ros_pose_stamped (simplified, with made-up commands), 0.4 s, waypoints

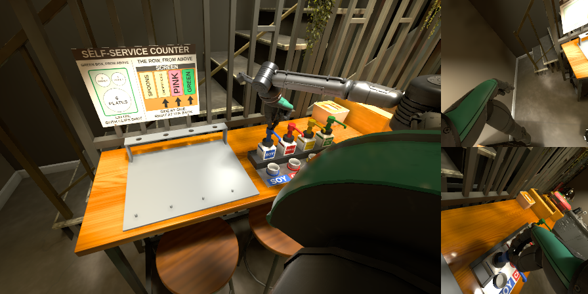R 362 -620 181, 1 -1 -100, -4 -100 1, 0, tips 15 44 122, 23 52 124, 6 52 123, -10 40 62, -21 40 56. L 324 378 537, 0 0 -100, -100 0 0, 96, tips 15 12 123, 21 -106 124, 4 -106 125, -13 -107 122, -28 -104 102. Base. Head -45 36. Camera 66 -59 524, 57 -57 -59, -71 -71 1
right_pose: {position: {x: 0.3617, y: -0.6199, z: 0.1813}, orientation: {x: 1.000, y: -0.019, z: 0.007, w: 0.007}}
right_gripper: {position: 0.0000}
right_thumb: {thumb_x: 0.0154, thumb_y: 0.0436, thumb_z: 0.1220}
right_index: {index_x: 0.0229, index_y: 0.0522, index_z: 0.1235}
right_middle: {middle_x: 0.0064, middle_y: 0.0520, middle_z: 0.1232}
right_ring: {ring_x: -0.0096, ring_y: 0.0400, ring_z: 0.0621}
right_little: {little_x: -0.0208, little_y: 0.0401, little_z: 0.0561}
left_pose: {position: {x: 0.3241, y: 0.3779, z: 0.5365}, orientation: {x: 0.707, y: -0.708, z: 0.000, w: 0.001}}
left_gripper: {position: 0.0960}
left_thumb: {thumb_x: 0.0150, thumb_y: 0.0120, thumb_z: 0.1231}
left_index: {index_x: 0.0211, index_y: -0.1057, index_z: 0.1242}
left_middle: {middle_x: 0.0040, middle_y: -0.1062, middle_z: 0.1253}
left_ring: {ring_x: -0.0126, ring_y: -0.1069, ring_z: 0.1215}
left_little: {little_x: -0.0282, little_y: -0.1044, little_z: 0.1022}
base: {forward: 0.0000, left: 0.0000, turn_left: 0.000}
head: {pan: -0.785, tilt: 0.627}

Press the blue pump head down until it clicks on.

right_pose: {position: {x: 0.3616, y: -0.6195, z: 0.1836}, orientation: {x: 1.000, y: -0.018, z: 0.001, w: 0.003}}
right_thumb: {thumb_x: 0.0155, thumb_y: 0.0443, thumb_z: 0.1218}
right_index: {index_x: 0.0227, index_y: 0.0531, index_z: 0.1240}
right_middle: {middle_x: 0.0057, middle_y: 0.0531, middle_z: 0.1237}
right_ring: {ring_x: -0.0100, ring_y: 0.0398, ring_z: 0.0621}
right_little: {little_x: -0.0206, little_y: 0.0399, little_z: 0.0557}
left_pose: {position: {x: 0.3254, y: 0.3752, z: 0.5371}, orientation: {x: 0.707, y: -0.708, z: -0.001, w: 0.001}}
base: {forward: -0.0001, left: 0.0001, turn_left: 0.000}
